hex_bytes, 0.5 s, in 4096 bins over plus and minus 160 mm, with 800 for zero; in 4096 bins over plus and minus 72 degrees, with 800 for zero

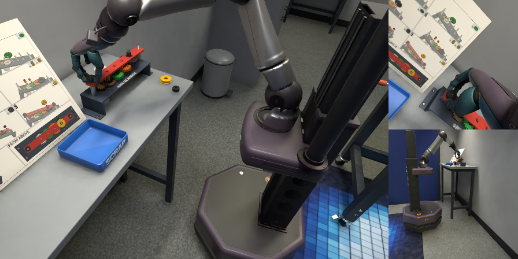R -253 419 634, 0 100 0, -97 0 26, 18, tips 16 30 124, 24 61 126, 6 63 125, -10 42 56, -22 42 51. Base. Camera 1357, 7 68 73, 99 -10 0

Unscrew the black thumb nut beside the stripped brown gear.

800800800800800800A617FE7A78038028888028008588028027F18318037EF830800800800
